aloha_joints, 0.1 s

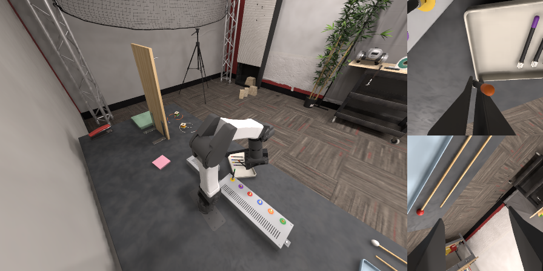R joints -9 -27 125 35 81 30, 363 -298 176, 74 4 -67, 37 81 46, 75. L joints -3 -5 118 58 79 -49, 319 310 80, 17 -19 -97, 73 68 -1, 8. Camera -112 70 656, 44 63 -64, 82 -57 0
[-0.045, -0.085, 2.052, 1.009, 1.371, -0.848, 0.10, -0.154, -0.475, 2.181, 0.612, 1.415, 0.528, 1.00]

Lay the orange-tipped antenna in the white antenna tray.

[-0.171, -0.056, 2.093, 0.840, 1.237, -0.840, 0.00, -0.154, -0.475, 2.181, 0.612, 1.415, 0.528, 1.00]
